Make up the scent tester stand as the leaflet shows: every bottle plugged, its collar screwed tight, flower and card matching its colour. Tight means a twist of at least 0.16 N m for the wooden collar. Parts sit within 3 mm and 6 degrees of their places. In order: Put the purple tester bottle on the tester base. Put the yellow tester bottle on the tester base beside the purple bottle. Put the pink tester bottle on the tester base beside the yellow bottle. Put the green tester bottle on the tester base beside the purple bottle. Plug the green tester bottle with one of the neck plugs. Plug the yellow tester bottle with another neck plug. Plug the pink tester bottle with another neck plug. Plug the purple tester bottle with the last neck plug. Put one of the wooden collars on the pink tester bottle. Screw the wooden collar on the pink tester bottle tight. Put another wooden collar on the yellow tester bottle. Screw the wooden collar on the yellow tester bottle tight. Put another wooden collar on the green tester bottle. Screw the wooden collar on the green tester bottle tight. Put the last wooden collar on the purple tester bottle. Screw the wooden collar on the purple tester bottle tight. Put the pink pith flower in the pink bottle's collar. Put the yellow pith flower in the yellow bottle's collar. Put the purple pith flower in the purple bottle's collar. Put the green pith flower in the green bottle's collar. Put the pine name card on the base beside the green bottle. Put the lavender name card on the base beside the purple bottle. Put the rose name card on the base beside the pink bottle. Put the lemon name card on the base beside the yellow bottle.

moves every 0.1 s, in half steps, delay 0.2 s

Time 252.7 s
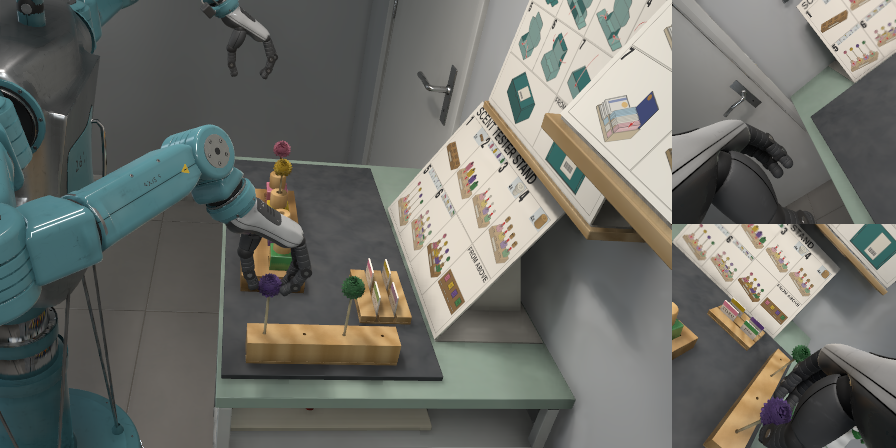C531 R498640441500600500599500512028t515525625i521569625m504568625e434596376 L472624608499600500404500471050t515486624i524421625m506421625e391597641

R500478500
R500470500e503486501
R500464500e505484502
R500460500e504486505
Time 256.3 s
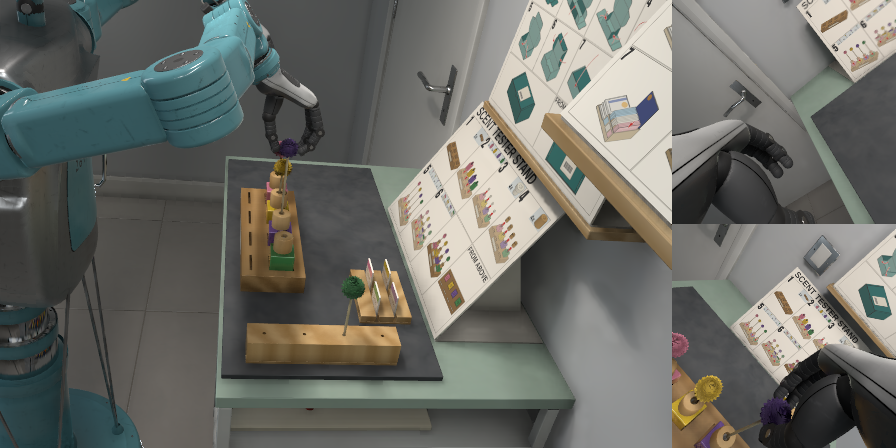C531 R499619509501600497597500523028t515525625i521569625m504568626e472571430 L472624608499600500404500471050t515486624i524421625m506421625e391597641

hold
R500504500
R500510500
R500518500
R500526500
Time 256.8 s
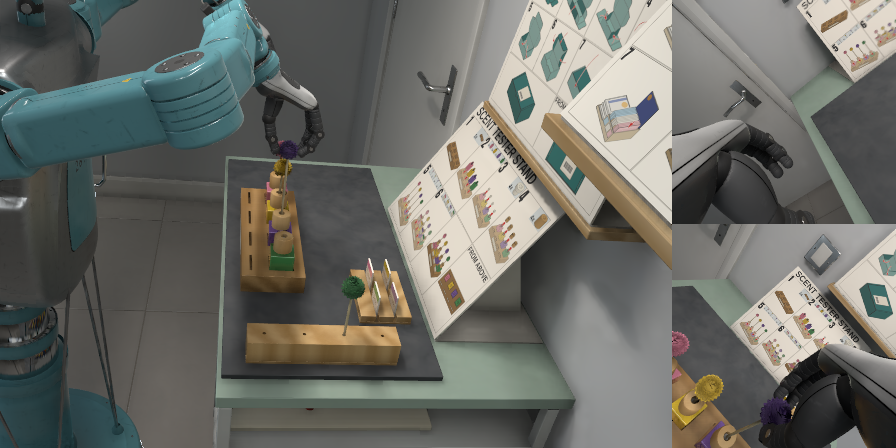C531 R499619509501600497597500523028t515525625i521569625m504568626e472572430 L472624608499600500404500471050t515486624i524421625m506421625e391597641

R500538500e506514498
R500546500e506514498
R500548500
R500544500
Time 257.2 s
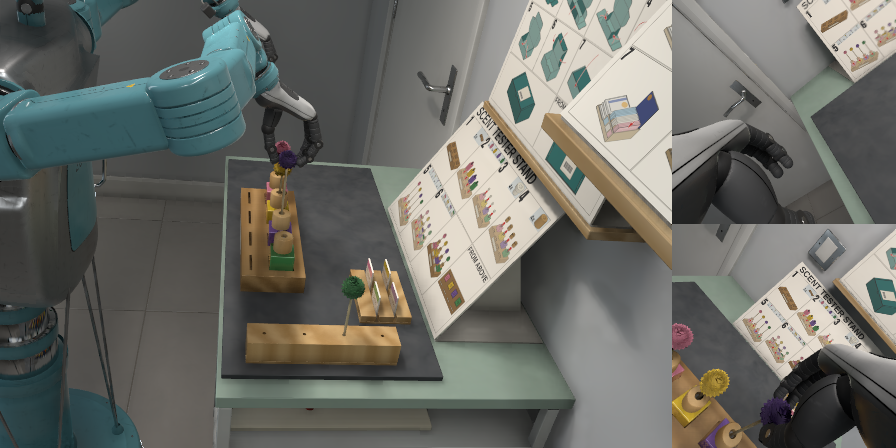C531 R499625509501600497597500523028t515525625i521569625m504568626e473574430 L472624608499600500404500471050t515486624i524421625m506421625e391597641

R500536500
R500526500
R498516501
R498510501
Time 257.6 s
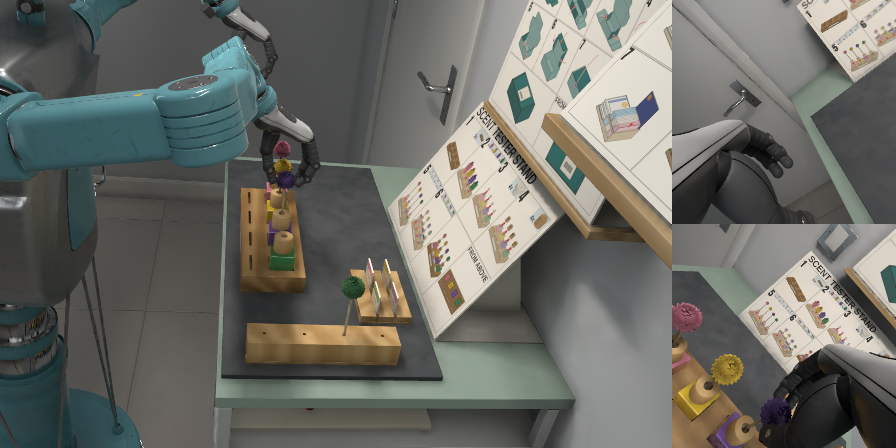C531 R499634509501600497597500523028t515525625i521569625m504568626e475578431 L472624608499600500404499471050t515486624i524421625m506421625e391597641

hold
hold
hold
Rt500501500i500499500m500500499
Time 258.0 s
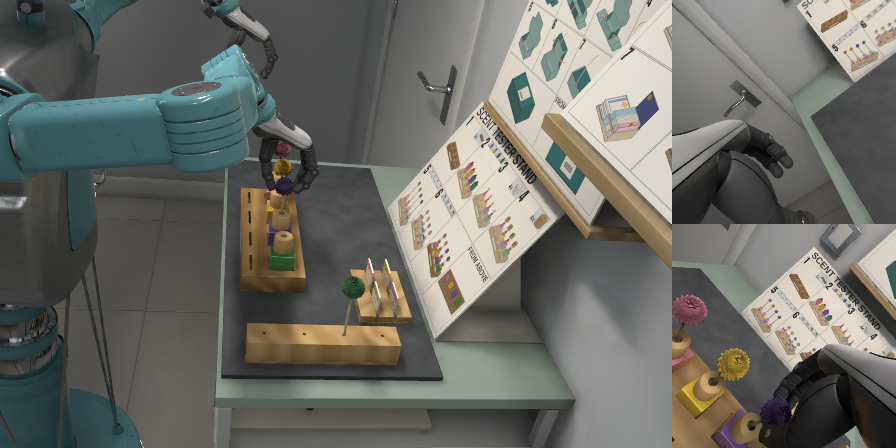C531 R499637509501600497597500523028t515525625i521569625m504568626e475580431 L472624608499600500404500471050t515486624i524421625m506421625e391597641

Rt500501500i500499500m500499500
Rt500499500i500501500m500501500
Rt500498500i500502500m500502500
Rt500497500i500503500m500503500
Rt500497500i500503500m500503500
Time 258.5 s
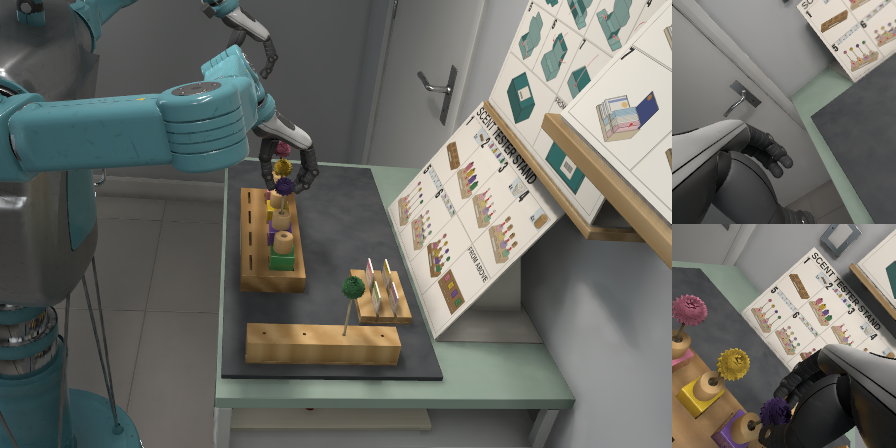C531 R499637509501600497597500523029t515524625i521570626m504568626e475580431 L472624608499600500404500471050t515486624i524421625m506421625e391597641

Rt500492500i501508500m501508500
R500502500t500491500i502508500m501509500
Rm502507500
Ri502502500
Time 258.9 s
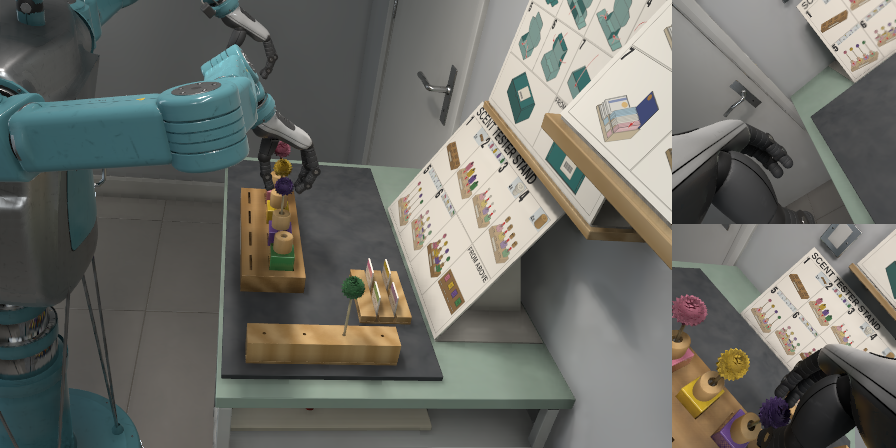C531 R499637509501600497597500523038t515520625i521574626m504573625e475580431 L472624608499600500404500471050t515486624i524421625m506421625e391597641

hold
Rt500500499
hold
hold
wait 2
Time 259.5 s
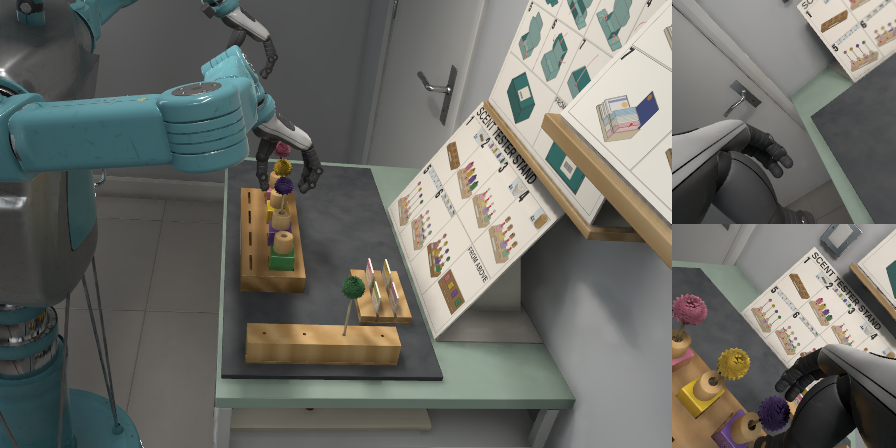C531 R499637509501600497597500523051t515514624i524580626m506580625e475580431 L472624608499600500404500471050t515486624i524421625m506421625e391597641

R502488499
R501470497
R506462487
R513468469
R527482444500504500500e484494448
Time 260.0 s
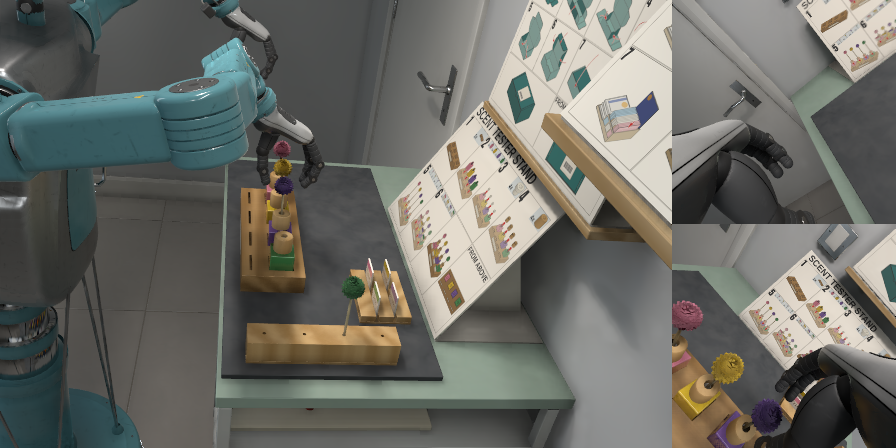C531 R499633508501600497597500523051t515514624i524580626m506580625e475578431 L472624608499600500404499471050t515486624i524421625m506421625e391597641

R538494422502504499500e477502425
R545502407503504501500
R547502402501506502500
R548504399500506500500
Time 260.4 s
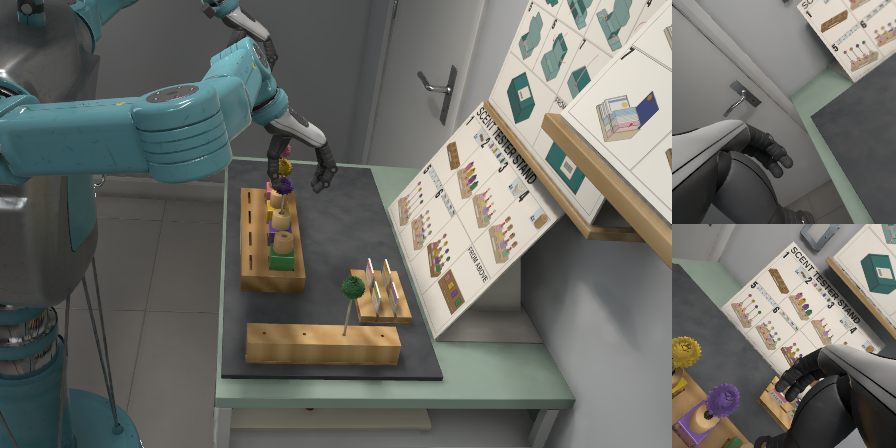C531 R505630495501600498598499521051t515514624i524580626m506580625e471577420 L472624608500600500404500471050t515486624i524421625m506421625e391597641

R549502401500506500500
R548502399500506500500e460518436
R548502399502506499500e461516445
R547502402502506499500e464516452
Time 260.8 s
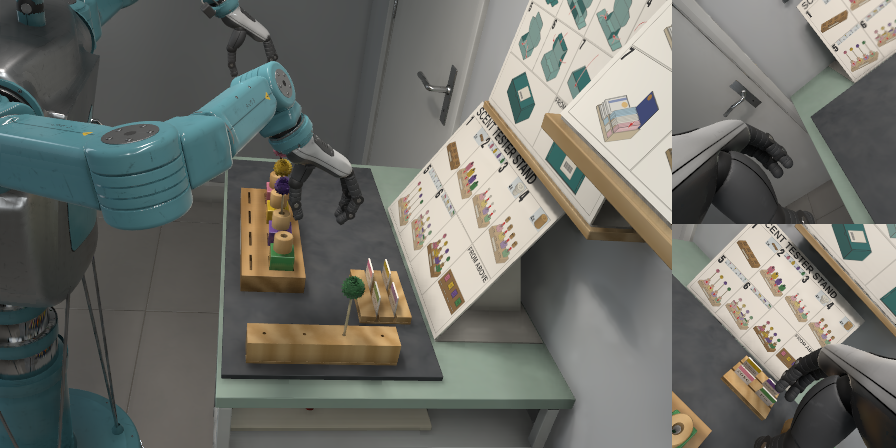C531 R515630473500600499599500517051t515514624i524580626m506580625e464583403 L472624608499600500404500471050t515486624i524421625m506421625e391597641

R545502407501504502500e469516461
R539502420500504500500e476512471
R530502439500504500500
R518500463
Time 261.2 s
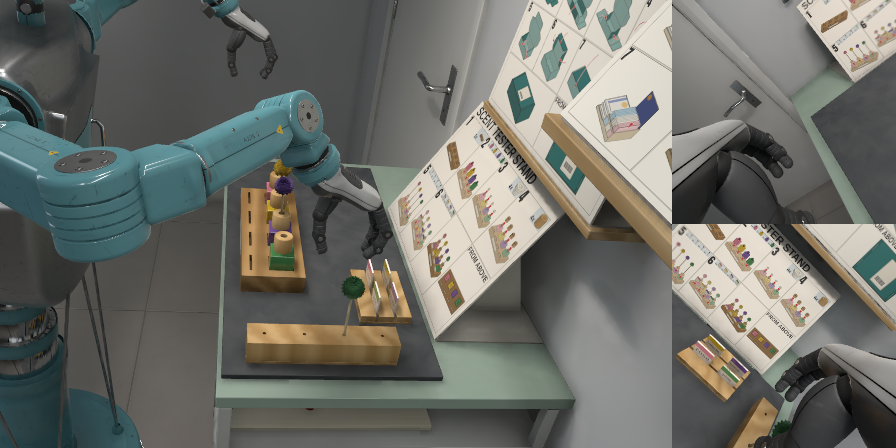C531 R525631452500600500599500514051t515514624i524580626m506580625e456586393 L472624608499600500404500471050t515486624i524421625m506421625e391597641

R507500484
hold
hold
R501512497t500505501i500495500m500495500
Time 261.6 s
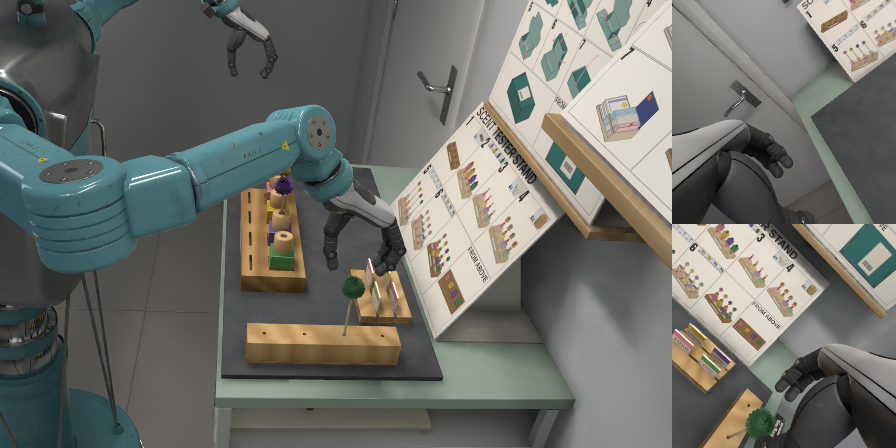C531 R528631446500600500599500513051t515514624i524580626m506580625e453587390 L472624608500600500404500471050t515486624i524421625m506421625e391597641

R501522497
R500532496t500505500i500494500m500495500
R499534496t500501500i500499500m500499500
R499530498t500504499i500497499m500497499
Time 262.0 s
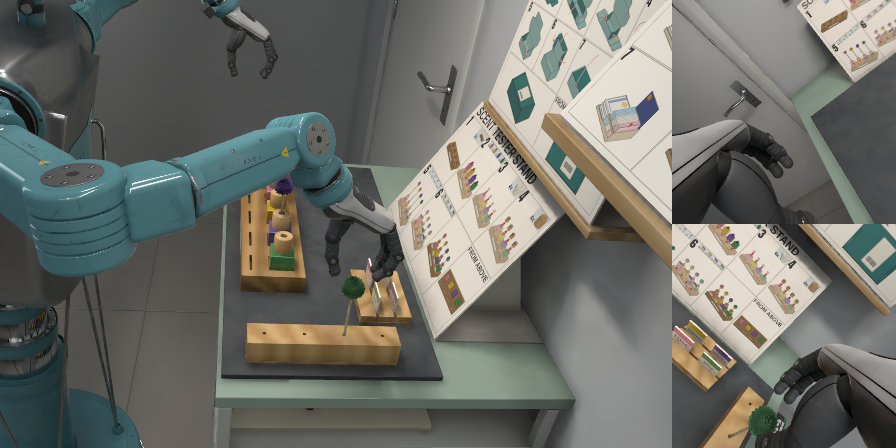C531 R528634445500600500599500512043t515518625i524576626m506575625e453588390 L472624608499600500404500471050t515486624i524421625m506421625e391597641

R500524500t500502500i500498500m500498500
Ri500498500
R500504500t501505499i500496499m500497499
Rt500501500i501500500m501500500
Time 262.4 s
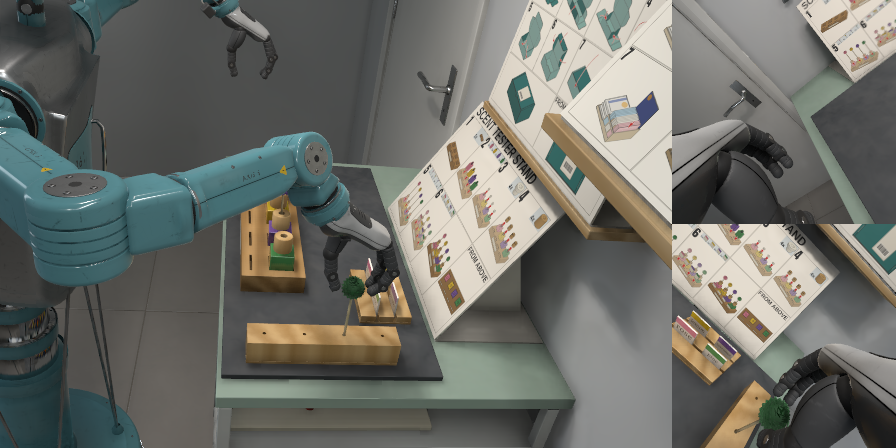C531 R528640445500600500599500512037t515521624i524572625m506573625e453591389 L472624608499600500404500471050t515486624i524421625m506421625e391597641

Ri500501500
Rt500503500i499498500m499498500
Ri499498500m499498500
Ri499498500
Rt500502500i499498500m499498500
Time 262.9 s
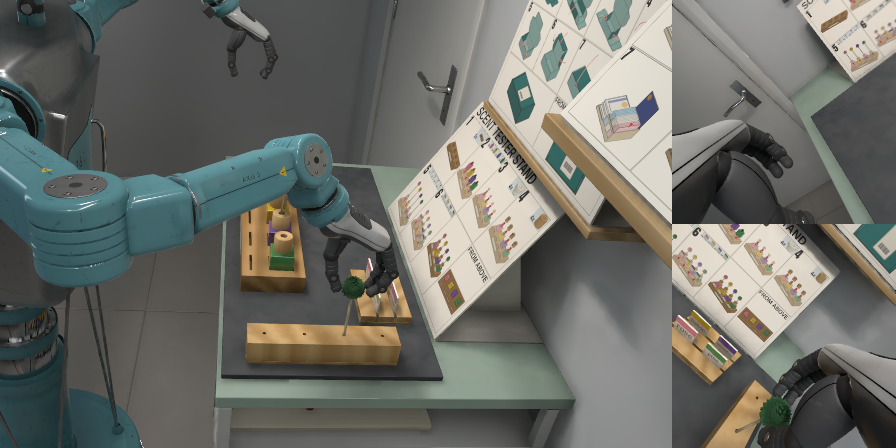C531 R528640445500600500599500512032t515524624i523570625m506571625e453591389 L472624608499600500404500471050t515486624i524421625m506421625e391597641

Rt500503500
Ri499498500m499498500
Ri499498500
Rt500503500m499498500
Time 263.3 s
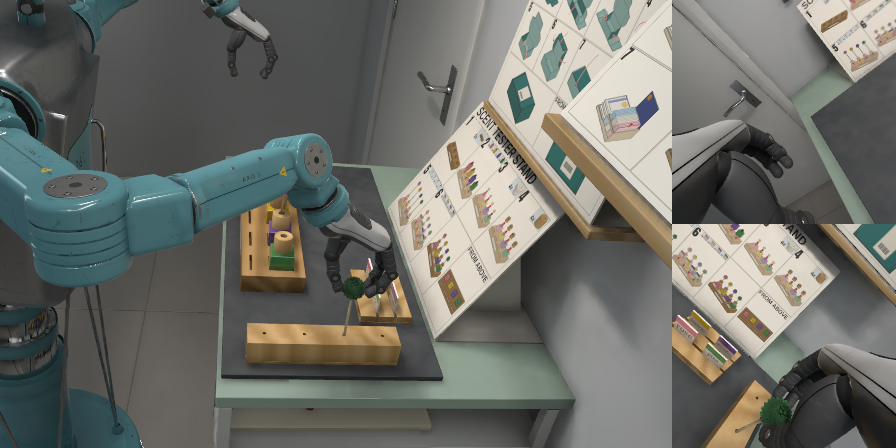C531 R528640445500600500599500512029t515525624i522569625m505569625e453591389 L472624608499600500404500471050t515486624i524421625m506421625e391597641

Ri499498500
Ri499498500
Rt500504500m500498500
Ri499497499
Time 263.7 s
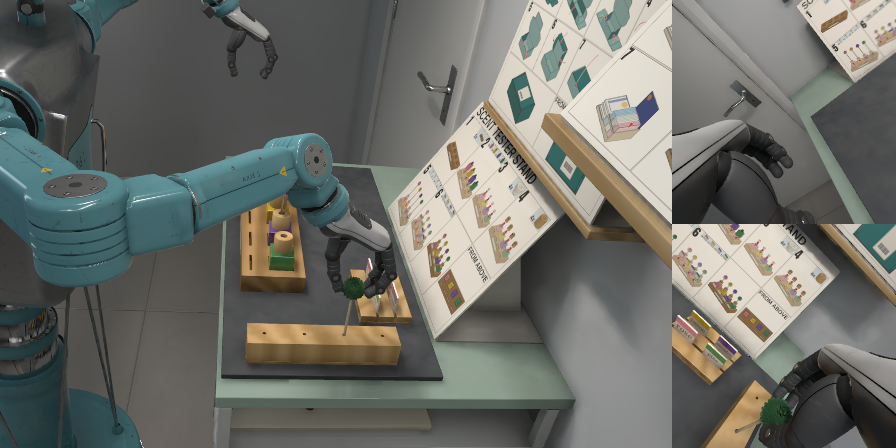C531 R528640445500600500599500512028t515525625i521569626m504568625e453591389 L472624608499600500404500471050t515486624i524421625m506421625e391597641

hold
hold
R500496500
R500488500
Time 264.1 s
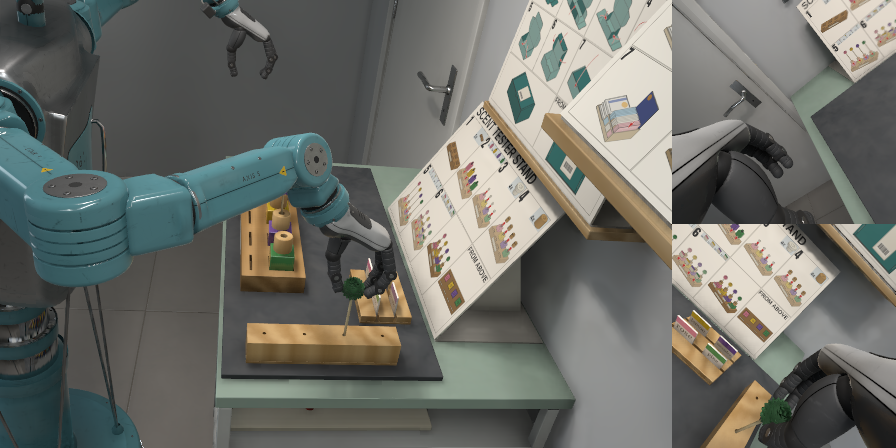C531 R528640445500600500599500512028t515525625i520568625m504568626e453591389 L472624608499600500404500471050t515486624i524421625m506421625e391597641

R500478500
R500470500
R500464500
R501458502
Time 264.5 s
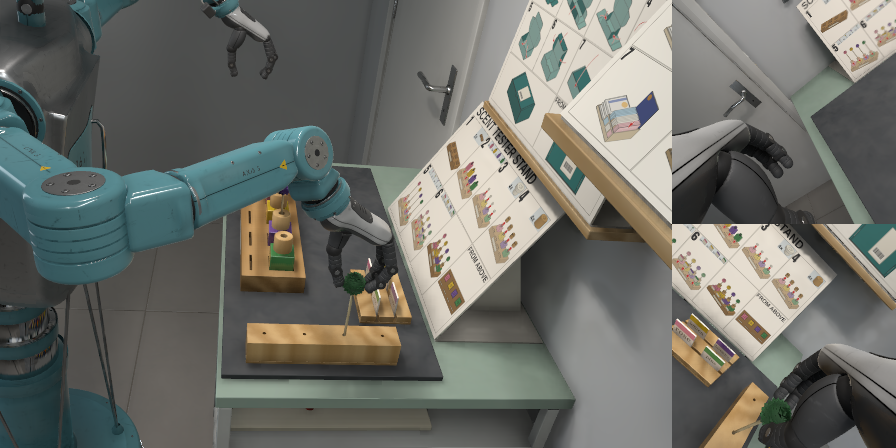C531 R528637445500600500599500512028t515525625i520568625m504568626e453590389 L472624608499600500404500471050t515486624i524421625m506421625e391597641

R498456505e501480504
R496454510e501476508
R484462534e508474514
R471470563500498500500
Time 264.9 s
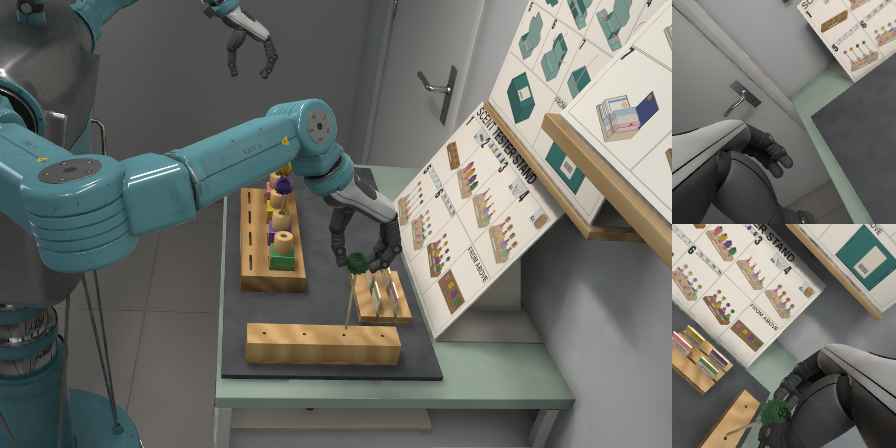C531 R528628446500600500599500512028t515525625i520568625m504568626e453587390 L472624608499600500404500471050t515486624i524421625m506421625e391597641

R461472586500496500500
R455474598500494500500
R453474603
R452476601500496500500e532464558
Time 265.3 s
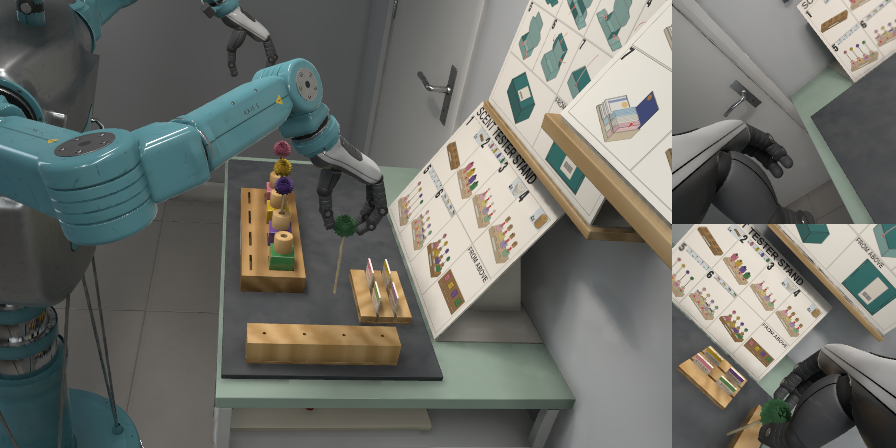C531 R521621460500600500599500514028t515525625i520568625m504568626e456582394 L472624608499600500404500471050t515486624i524421625m506421625e391597641

R454476600501494502500e529462562
R457476592501494502500e525464563
R465480574
R476486553500498500500
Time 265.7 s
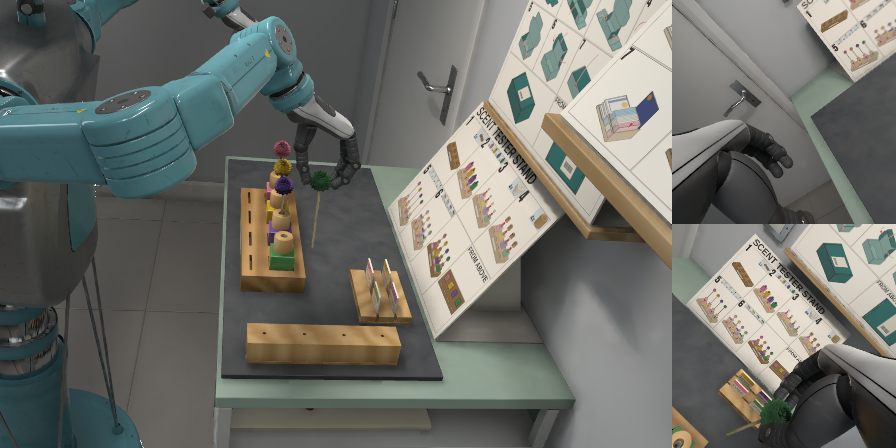C531 R512616482500600500598500518028t515525625i520568625m504568626e463575406 L472624608499600500404500471050t515486624i524421625m506421625e391597641

R487494527
hold
hold
hold
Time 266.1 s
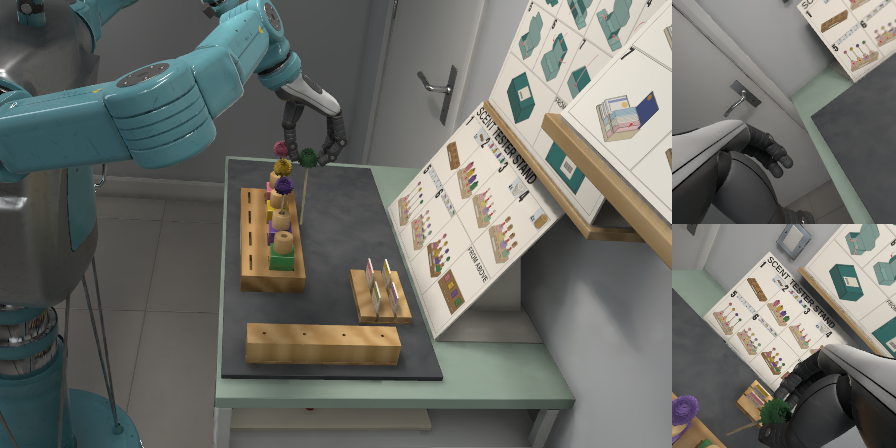C531 R507613491500600499598500519028t515525625i520568625m504568626e466571415 L472624608499600500404500471050t515486624i524421625m506421625e391597641

R488506498498500501500
R477510496496500501500
R473512496494500500500
R475510497494500500500
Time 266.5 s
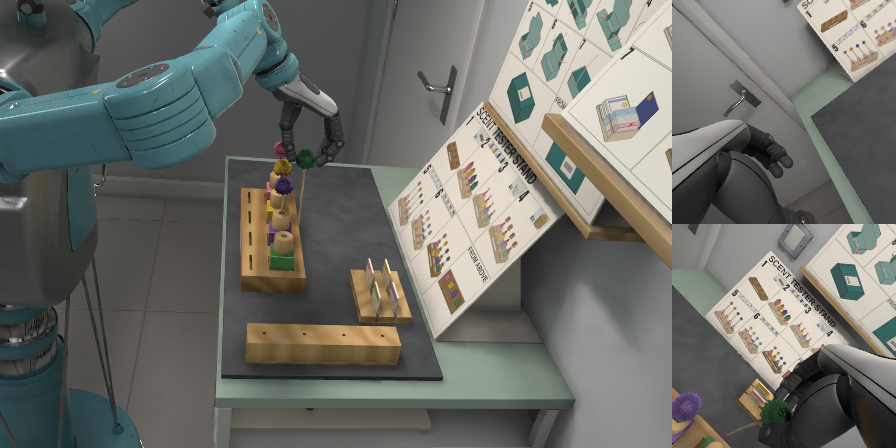C531 R506614491499600499598501519028t515525625i520568625m504568626e466571415 L472624608499600500404499471050t515486624i524421625m506421625e391597641

R485512500
R494512500
R499512498
R500512500
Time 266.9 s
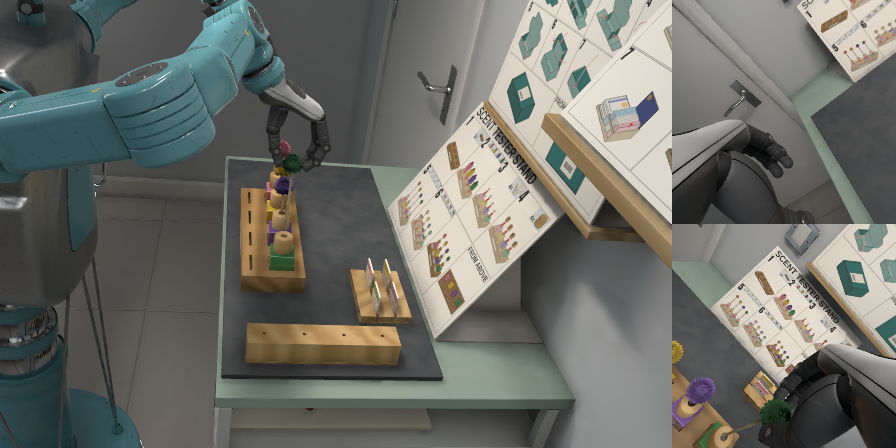C531 R501616491499600496598502519028t515525625i520568625m504568626e466570415 L472624608499600500404500471050t515486624i524421625m506421625e391597641

R500512500
R500510500
hold
hold
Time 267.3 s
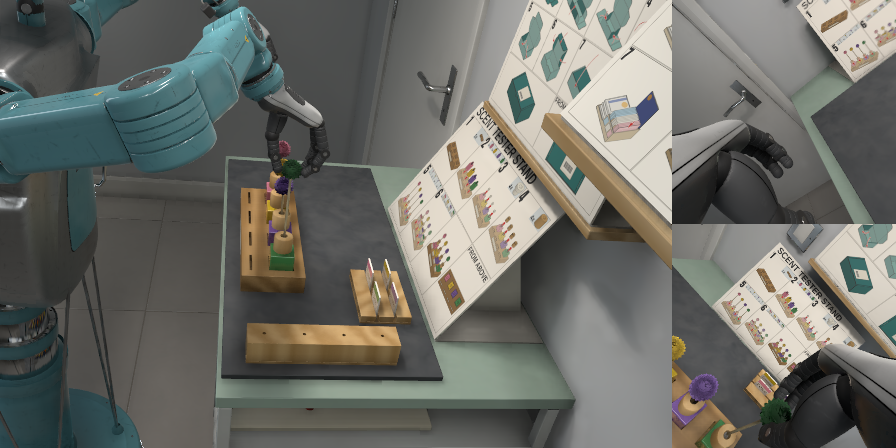C531 R501619490499600496598502519028t515525625i520568625m504568626e467572415 L472624608499600500404500471050t515486624i524421625m506421625e391597641

hold
R500504500
R500510500
R500520500
R500526500
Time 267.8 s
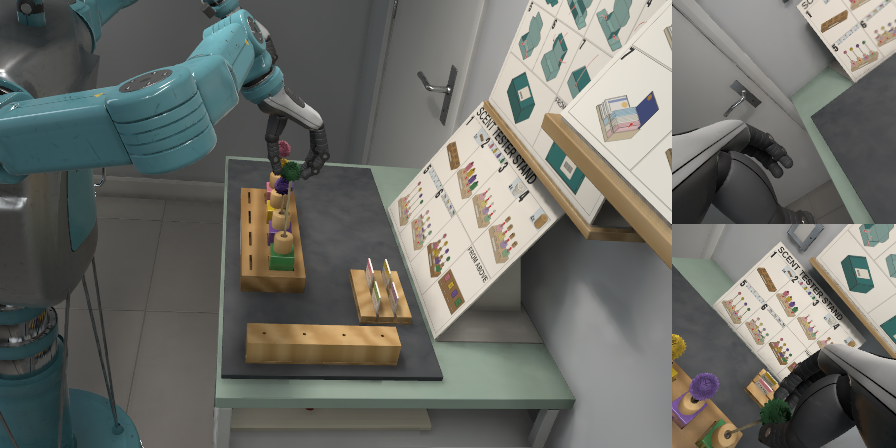C531 R501620490499600496598502519028t515525625i520568625m504568626e467572415 L472624608499600500404500471050t515486624i524421625m506421625e391597641

R500536500
R500546500e506516500
R500548500e506516500
R500544500e508520503
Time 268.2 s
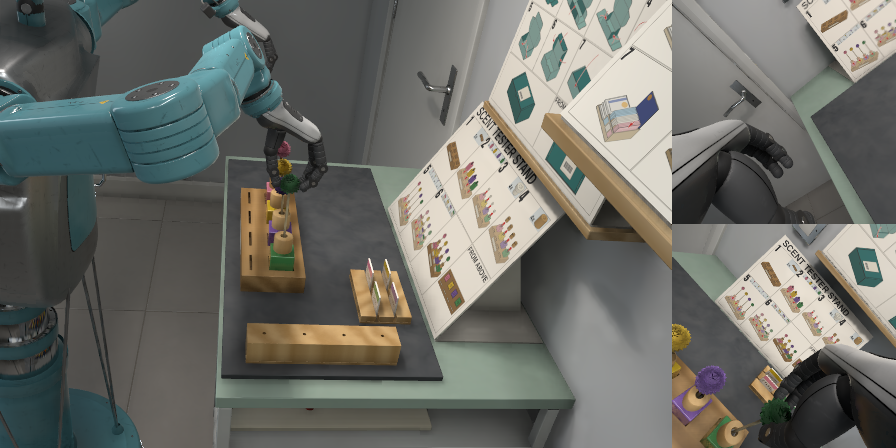C531 R501626490499600496598502519028t515525625i520568625m504568626e468575415 L472624608499600500404500471050t515486624i524421625m506421625e391597641

R500536500e506516498
R500528500
R500516500
R500510500
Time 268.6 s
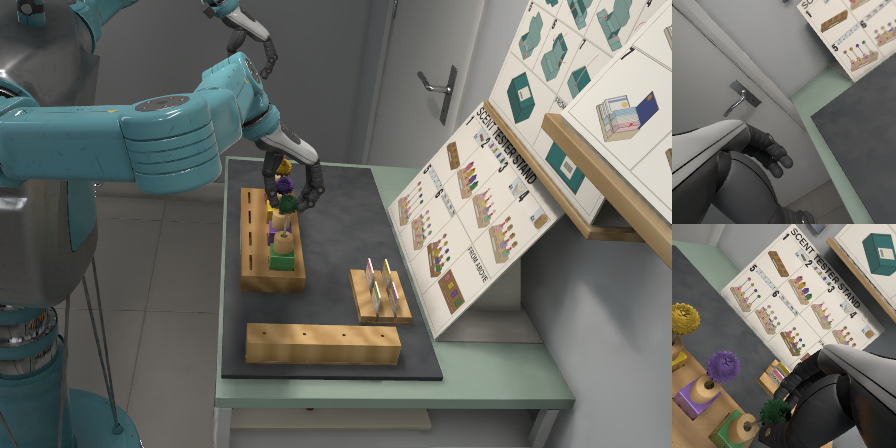C531 R501635490499600496598502519028t515525625i520568625m504568626e469578415 L472624608499600500404499471050t515486624i524421625m506421625e391597641

hold
hold
Rt500501499i501499500m500500499
Rt500500499i500499500m500499500
R500502500t500499500i500501500m500501500
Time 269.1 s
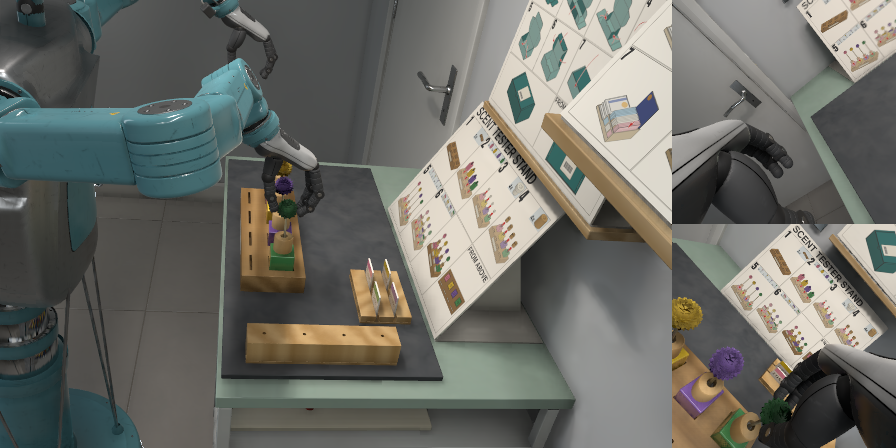C531 R501637490499600496598502519028t515525625i520568625m504568626e470579415 L472624608500600500404500471050t515486624i524421625m506421625e391597641

Ri499502500m500501500
Rt500498500i499503500m500503500
Rt500498500i500503500m500503500
Rt500493500i500506500m500506500
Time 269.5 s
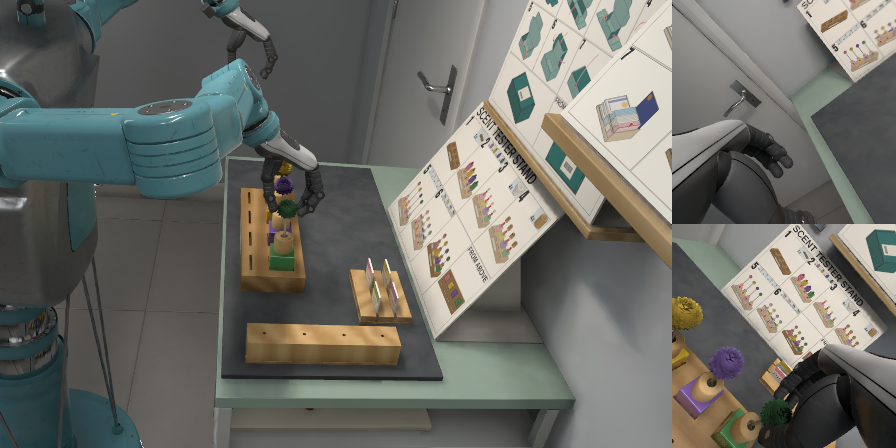C531 R501637490499600496598502519030t515524625i520569625m504569626e470580415 L472624608499600500404500471050t515486624i524421625m506421625e391597641

Rt500490500i502511500m501510500
Rt500490500i502510500m502509500
Rt500494499i503505500
hold
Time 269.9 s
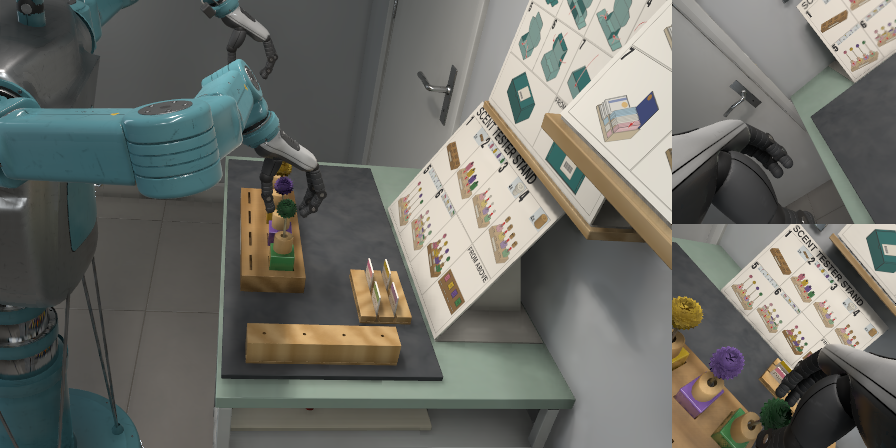C531 R501637490499600496598502519043t515518625i520576625m504575626e470580415 L472624608499600500404500471050t515486624i524421625m506421625e391597641

Rm501501500
hold
hold
hold
hold
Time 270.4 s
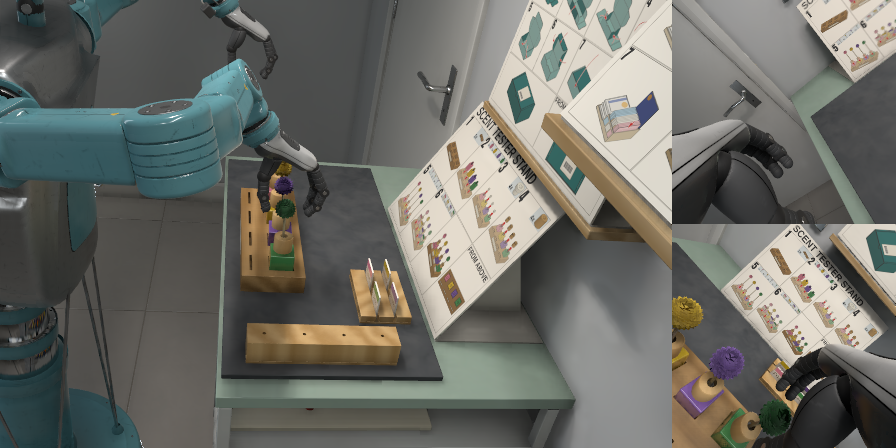C531 R501637490499600496598502519054t515512624i523581625m506581626e470580415 L472624608499600500404500471050t515486624i524421625m506421625e391597641

R500496500
R500480500
R504460499
R519450493
R537450485502504499500
R559466476504508500500
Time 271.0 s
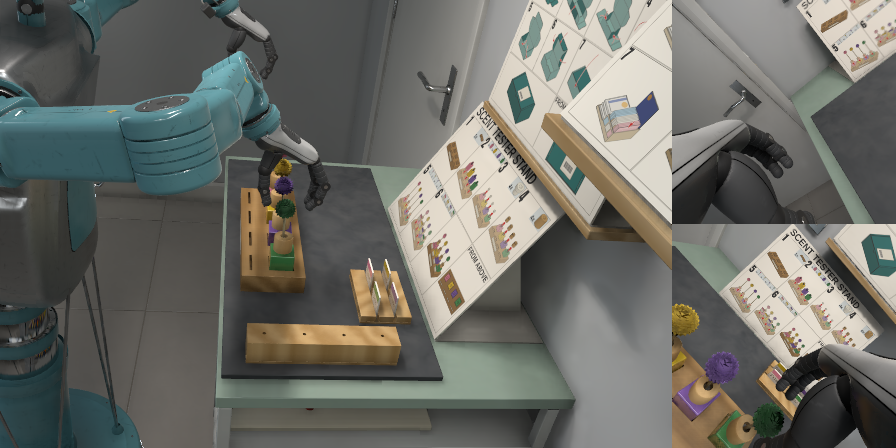C531 R502633490499600496598502519054t515512624i523581625m506581626e469578415 L472624608499600500404500471050t515486624i524421625m506421625e391597641

R574484470506510500500e496504489
R569496473506508498500
R548498481503506497500
R524500490
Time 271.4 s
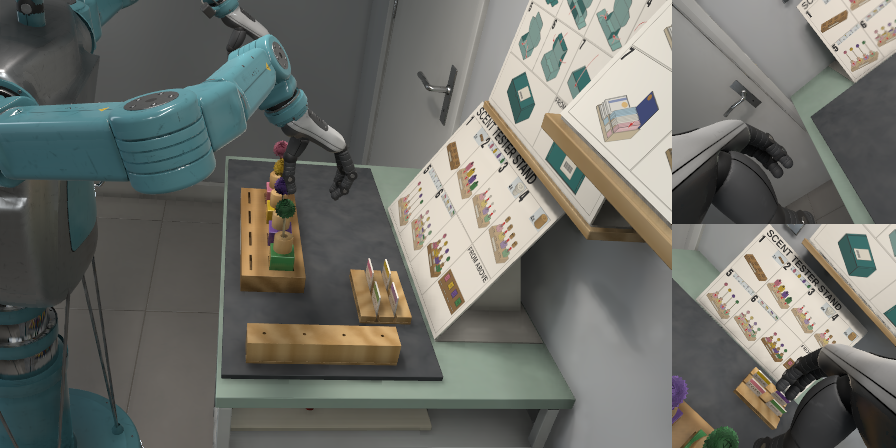C531 R513625486499600498599502514054t515512624i523581625m506581626e468577412 L472624608499600500404500471050t515486624i524421625m506421625e391597641

R507500497
hold
R500500500
hold
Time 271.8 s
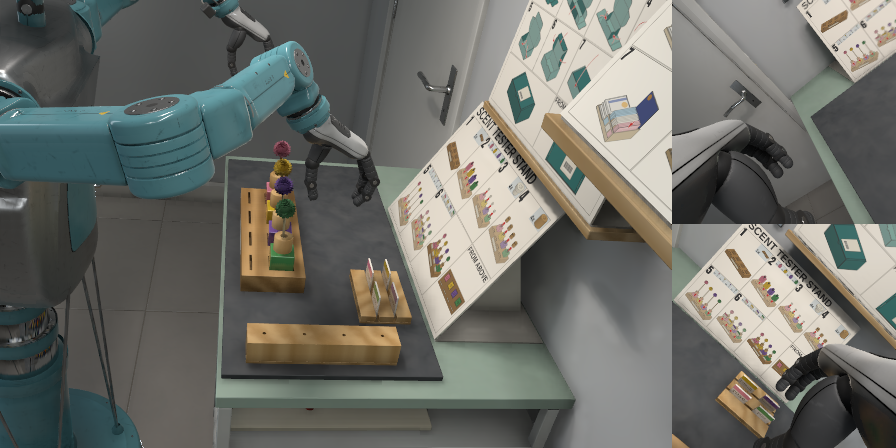C531 R520625483500600500599500512054t515512624i523581625m506581626e468578412 L472624608500600500404500471050t515486624i524421625m506421625e391597641

Rt500498501i499504501m500495498
Rt500490501i497512501m499478488
Rt500482500i494516500m499466470
Rt500480498i494516498m500472460
Rt500485498i495513497m501485463
Rm501495482
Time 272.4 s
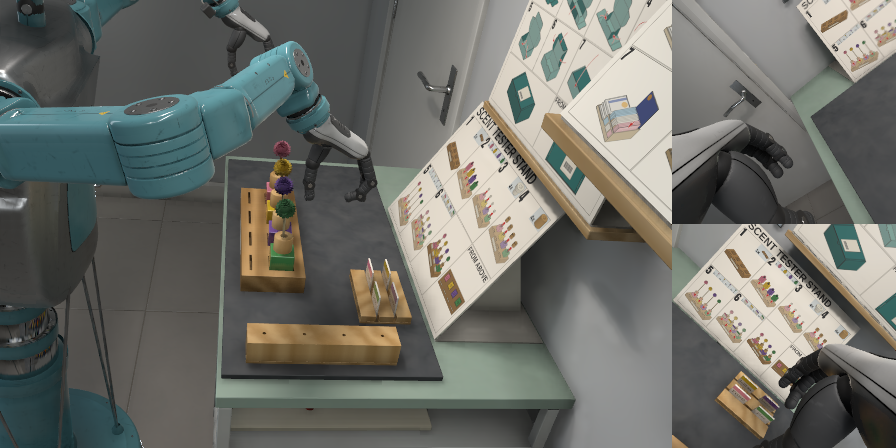C531 R520625483500600500599500512058t515503625i520593627m505559612e468578412 L472624608499600500404500471050t515486624i524421625m506421625e391597641

Rm500498493
Rm500500496
hold
Rm500500498
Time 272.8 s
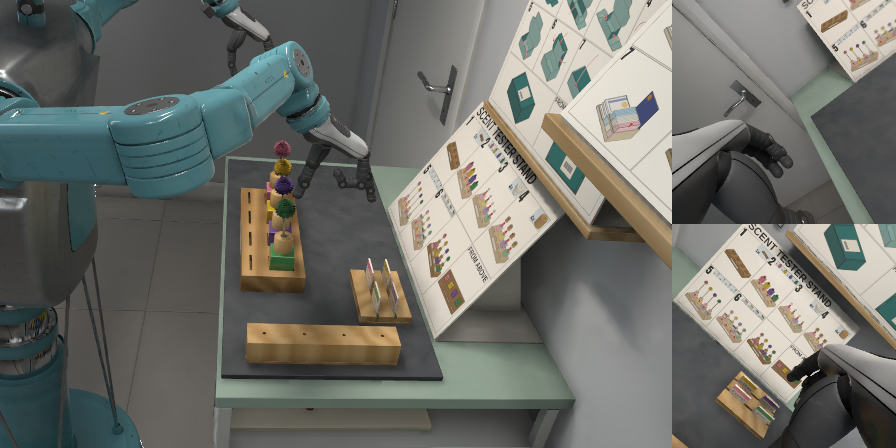C531 R520625483500600500599500512072t515488623i516606624m506543578e468578412 L472624608499600500404500471050t515486624i524421625m506421625e391597641

B495500500
B483500500
B470500500
B463500500
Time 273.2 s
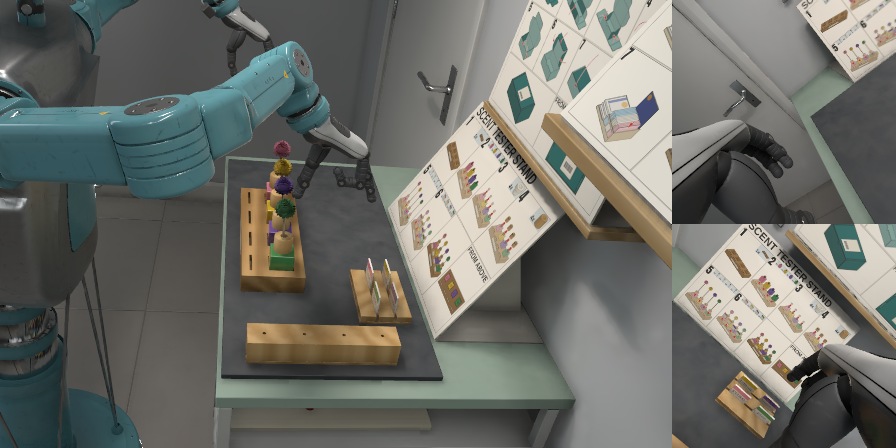C531 R520625483500600500599500512072t515488623i515606624m506544574e467578412 L472624608499600500404499471050t515486624i524421625m506421625e390597641

B468500500
B483500500
hold
hold
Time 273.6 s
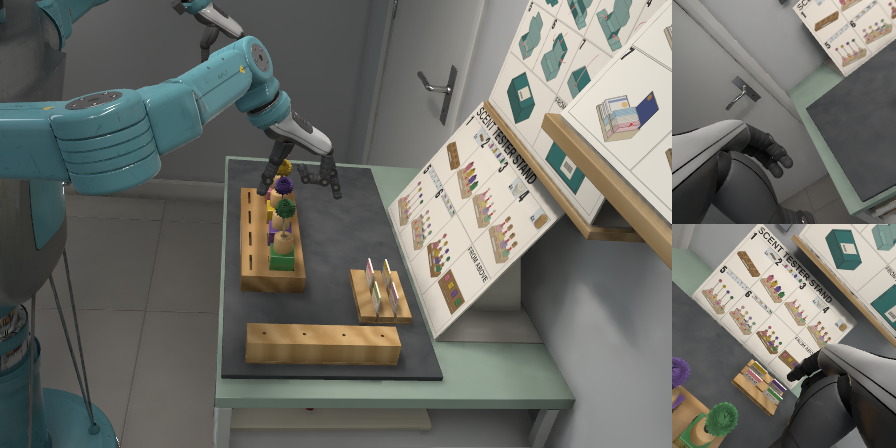C531 R504625481501600500599499512072t515488623i515606624m506544574e453578410 L456623606500600500404500471050t515486624i524421625m506421625e376597639

hold
hold
hold
hold
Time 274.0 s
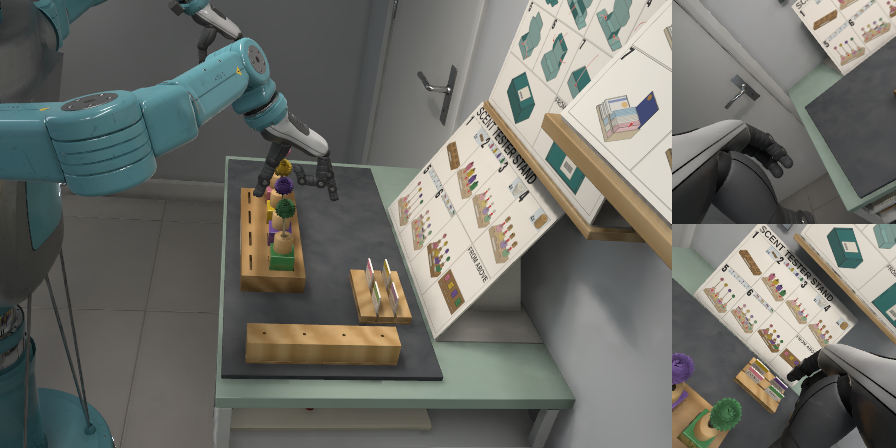C531 R505625481500600500599500512072t515488623i515606624m506544574e452578410 L457624606499600500404499471050t515486624i524421625m506421625e375597639

hold
hold
hold
hold
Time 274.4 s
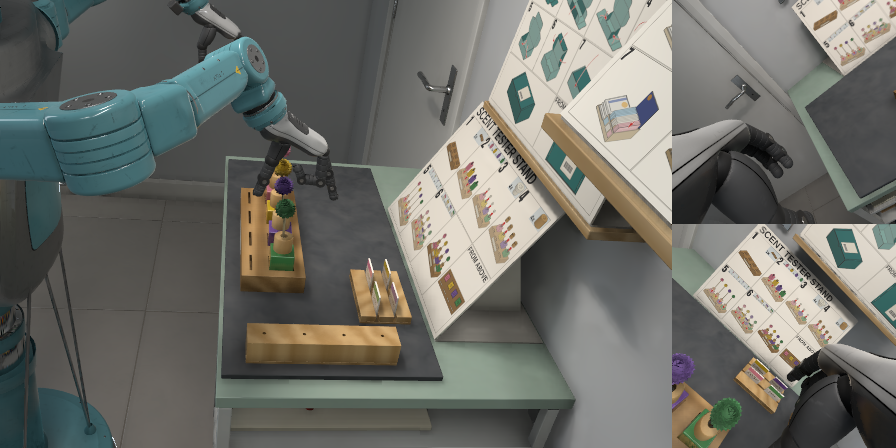C531 R504625481500600500599500512072t515488623i515606624m506544574e452578410 L456624606499600500404499471050t515486624i524421625m506421625e375597639

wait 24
R514512497502502499500t500509502i499490502
R529524493505502496500t500514502i499484502
R548540490509504494500t500515501i500484501
R561550486512504491500t500511500i500489500
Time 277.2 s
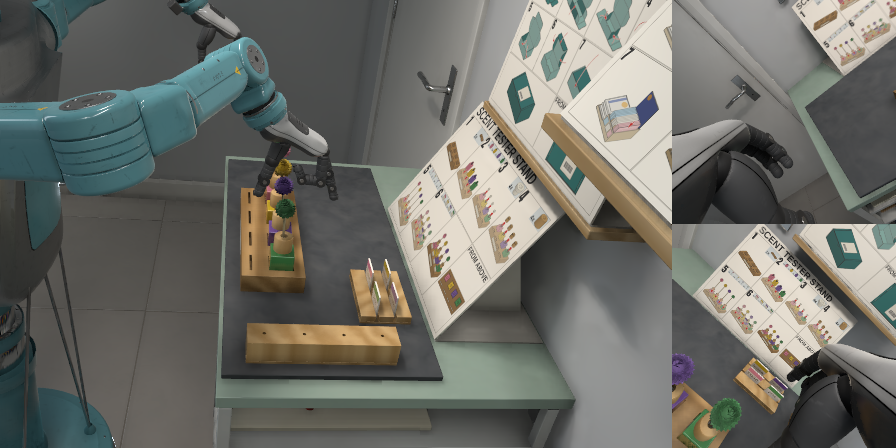C531 R505626481500600500599500511069t515490623i515603624m506544574e452579410 L456624606500600500404500471050t515486624i524421625m506421625e375597639

R569558485513504490500t500508500i500489500
R573560484513504490500t500511500i500488500
R575562483515504490500t500511500i500489500e507540502
R576562485515504488500t500509500i500488500
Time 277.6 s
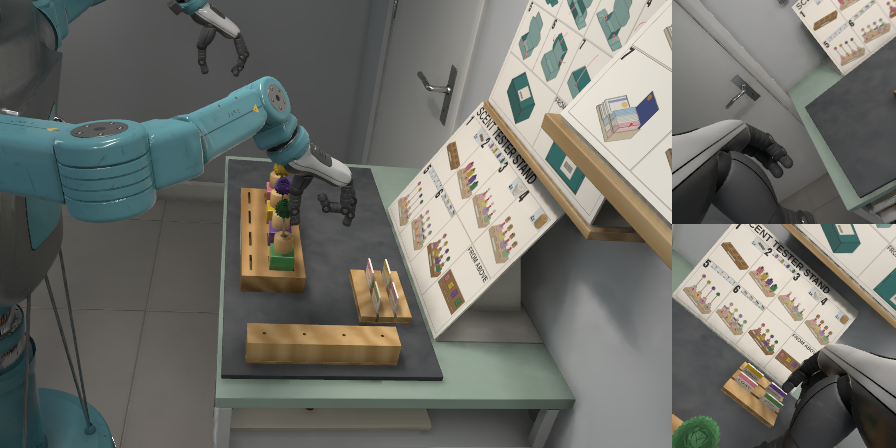C531 R518636478506600508599494508043t515506625i515585626m506544574e454587409 L456624606499600500404500471050t515486624i524421625m506421625e375597639

R571560485513504489500t500509500i500487500
R566556487511504489500t500509500i500487500
R552542490509504490500t500510500i500493500
R535528495508502493500t500512500i500495500
